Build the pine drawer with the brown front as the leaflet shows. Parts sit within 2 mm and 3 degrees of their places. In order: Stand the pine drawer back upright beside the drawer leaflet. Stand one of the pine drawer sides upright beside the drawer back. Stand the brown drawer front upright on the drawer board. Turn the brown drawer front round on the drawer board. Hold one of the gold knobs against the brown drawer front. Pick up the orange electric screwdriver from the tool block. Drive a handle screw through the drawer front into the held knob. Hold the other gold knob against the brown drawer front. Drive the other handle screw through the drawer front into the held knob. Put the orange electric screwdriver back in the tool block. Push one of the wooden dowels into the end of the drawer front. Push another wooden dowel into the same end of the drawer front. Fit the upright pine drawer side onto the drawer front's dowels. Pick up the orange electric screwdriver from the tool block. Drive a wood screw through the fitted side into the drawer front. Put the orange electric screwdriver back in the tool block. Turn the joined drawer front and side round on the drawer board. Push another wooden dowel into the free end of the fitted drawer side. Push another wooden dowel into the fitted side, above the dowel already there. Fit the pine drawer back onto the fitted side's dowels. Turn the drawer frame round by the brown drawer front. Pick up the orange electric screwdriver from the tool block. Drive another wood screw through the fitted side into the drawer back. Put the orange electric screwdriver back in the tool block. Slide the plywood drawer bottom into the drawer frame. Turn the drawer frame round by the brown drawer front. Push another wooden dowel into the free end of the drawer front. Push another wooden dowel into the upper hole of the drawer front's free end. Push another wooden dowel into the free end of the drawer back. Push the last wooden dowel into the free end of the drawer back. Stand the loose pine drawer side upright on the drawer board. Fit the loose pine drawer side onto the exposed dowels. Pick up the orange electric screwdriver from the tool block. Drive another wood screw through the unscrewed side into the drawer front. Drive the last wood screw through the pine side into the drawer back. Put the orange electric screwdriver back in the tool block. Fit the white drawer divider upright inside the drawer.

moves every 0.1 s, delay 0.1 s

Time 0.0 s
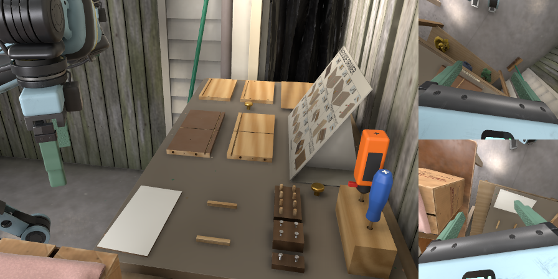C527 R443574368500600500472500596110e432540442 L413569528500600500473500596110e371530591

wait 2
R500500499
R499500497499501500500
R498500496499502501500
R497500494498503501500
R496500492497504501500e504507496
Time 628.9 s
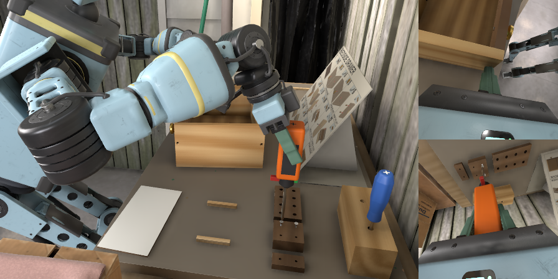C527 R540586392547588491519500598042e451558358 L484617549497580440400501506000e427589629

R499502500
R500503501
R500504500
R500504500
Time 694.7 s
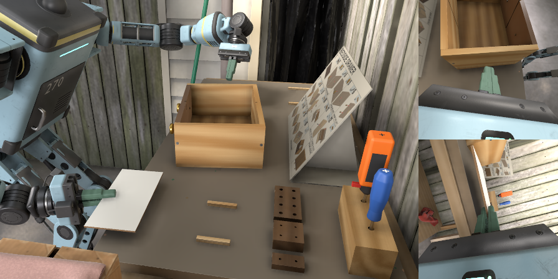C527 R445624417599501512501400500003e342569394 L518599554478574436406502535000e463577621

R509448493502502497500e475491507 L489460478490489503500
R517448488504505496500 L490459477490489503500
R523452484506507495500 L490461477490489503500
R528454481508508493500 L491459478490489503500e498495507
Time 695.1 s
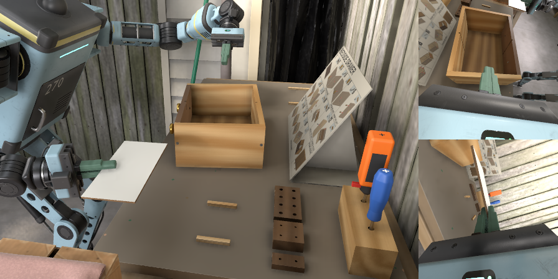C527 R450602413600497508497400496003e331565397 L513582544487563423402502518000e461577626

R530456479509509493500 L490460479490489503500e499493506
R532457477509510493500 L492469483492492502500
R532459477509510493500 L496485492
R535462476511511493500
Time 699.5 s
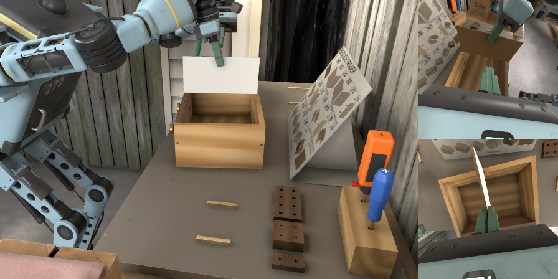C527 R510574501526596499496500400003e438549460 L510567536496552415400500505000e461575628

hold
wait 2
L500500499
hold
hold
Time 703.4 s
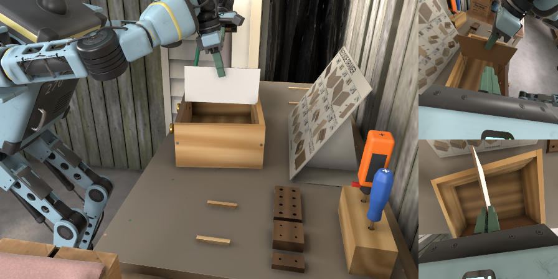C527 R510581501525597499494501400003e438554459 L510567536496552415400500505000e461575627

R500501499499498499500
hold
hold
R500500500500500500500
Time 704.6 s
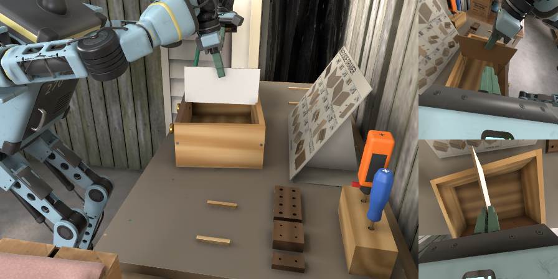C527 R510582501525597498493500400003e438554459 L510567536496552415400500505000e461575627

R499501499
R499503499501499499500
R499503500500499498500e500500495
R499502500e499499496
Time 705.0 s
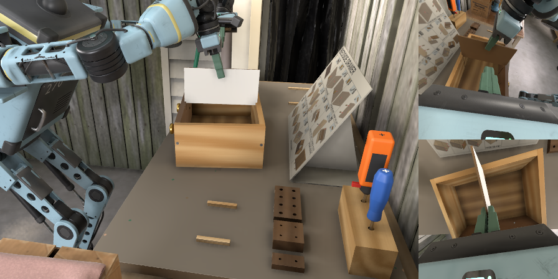C527 R510583501526596499494501400003e438555458 L510567536496552415400500505000e461575627

Re499498497
hold
hold
hold
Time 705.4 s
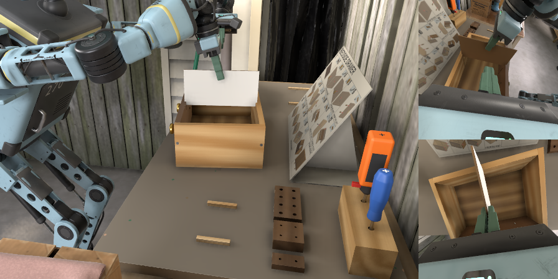C527 R510583501527596499494501400003e438555457 L510567536496552415400500505000e461576627

hold
hold
R499504500
R499509500500500499500
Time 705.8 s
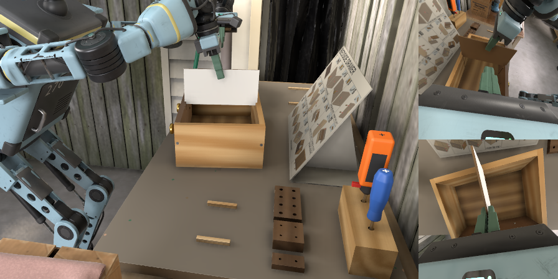C527 R510583501527596499494501400003e438554457 L510567536496552415400500505000e461575627

R499516499
R499521499
R499525500
R499527501
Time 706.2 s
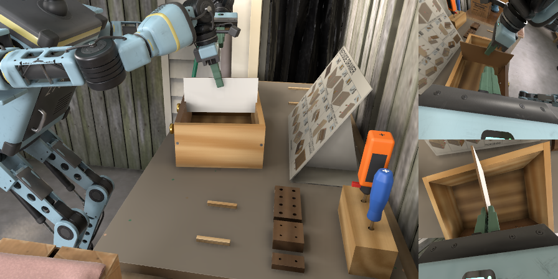C527 R509591501528596499494501400003e438558454 L510567536496552415400500505000e461575627

R499527501
R499527500
R499528500
R499527500
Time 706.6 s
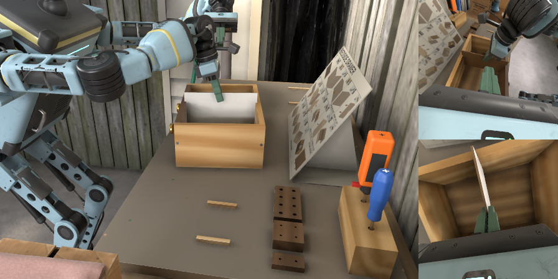C527 R509602501528596499494501400003e438565453 L510567536496552415400500505000e461575627

R499519500
R499510500
R499506500
R499505500
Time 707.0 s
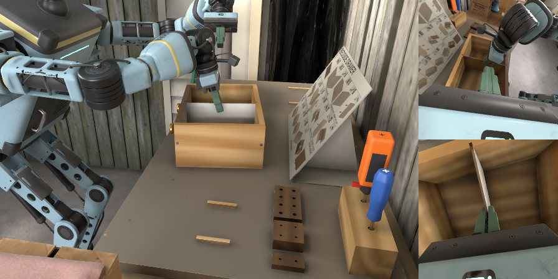C527 R509609501528596499494501400003e437570452 L510567536496552415400500505000e461575627

R499504500
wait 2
R499504500500500500527
hold
R500501500
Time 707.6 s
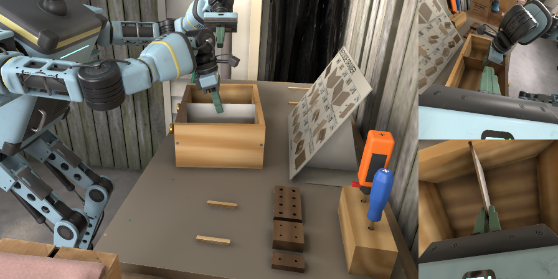C527 R509610501527596499494501400013e437571452 L510567536496552415400500505000e461575627

hold
R500499500
R500498500
R500493500
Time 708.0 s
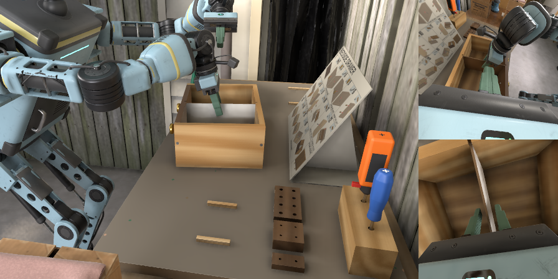C527 R509611501528596499494501400030e437571452 L510567536496552415400500505000e461575627

R500487500
R500478500
R500470500e501481503
R500465501e501477504
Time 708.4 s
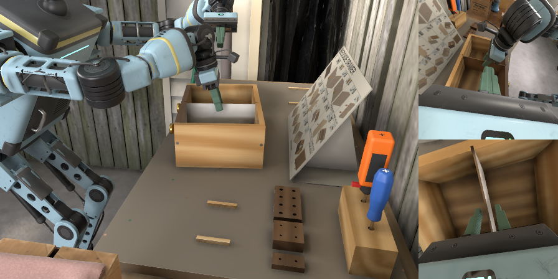C527 R509605501528596499494501400030e437568452 L510567536496552415400500505000e461575627

R500463500
R500464500
R500463500
R499472500
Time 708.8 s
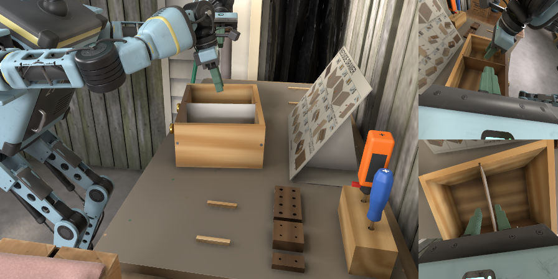C527 R509590501528596499494501400030e438559454 L510567536496552415400500505000e461575627

R500487500
R500498500
hold
hold
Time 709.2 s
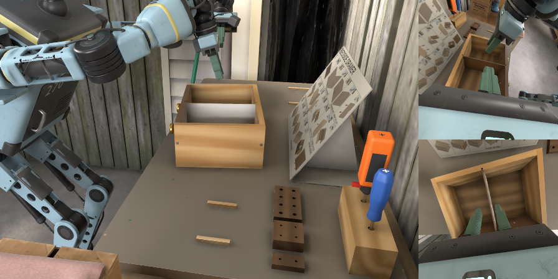C527 R509582501528596499494501400030e438555456 L510567536496552415400500505000e461575627

R484497487500500500530 L484496515500500500540
R468494474 L469492530500500500540
R461492468 L463489536500499500540
R460492469e478495453 L462490535500500500540
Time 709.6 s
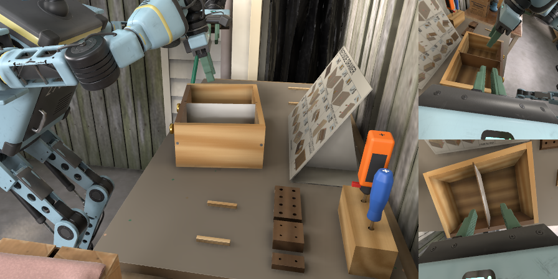C527 R500581494528596499494501400060e435556447 L502565544497552415400501504020e458576635

R461493468e474491454 L463491536500501501532
R461493468e471488457 L466491534
R461493468e469486461 L478494521
R463493471 L491499507
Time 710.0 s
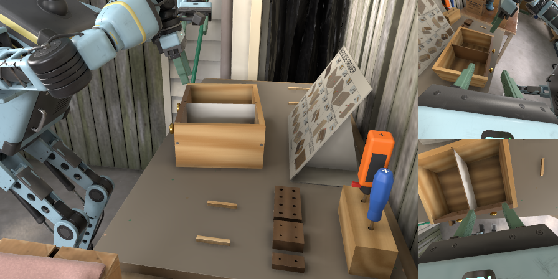C527 R484577481528596499494501400060e425553429 L487560558497552415400500504059e448576651

R477497481
R492498493500500500500
L501500501500500500500
L500500501
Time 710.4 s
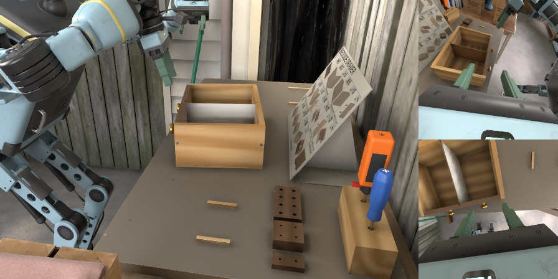C527 R475576475528596499494501400060e416551419 L486561559496552415400500504059e447577652

hold
hold
hold
hold
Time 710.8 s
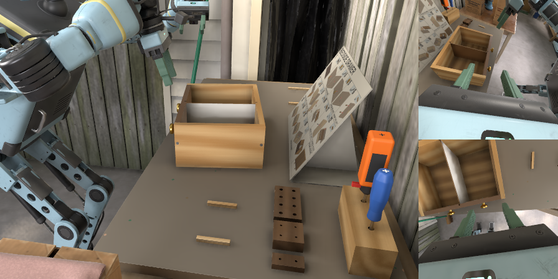C527 R475576475528596499494501400060e416551419 L486561559496552415400500504059e447576653

hold
hold
hold
hold
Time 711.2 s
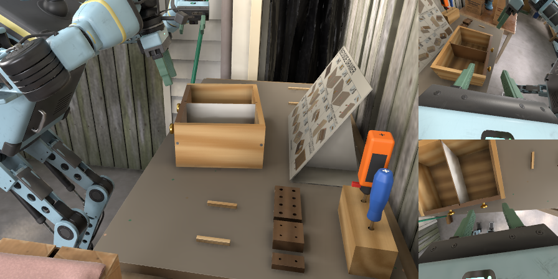C527 R475576475528596499494501400060e416551419 L486561559496552415400500504059e447576653

hold
hold
hold
hold
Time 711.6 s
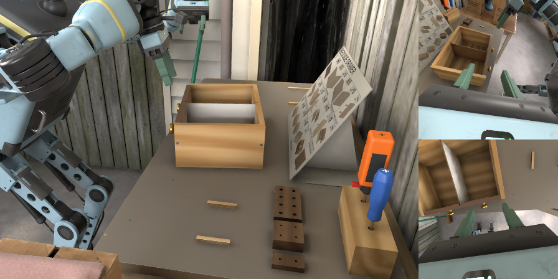C527 R475576475528596499494501400060e416551419 L486561559496552415400500504059e447576653

done
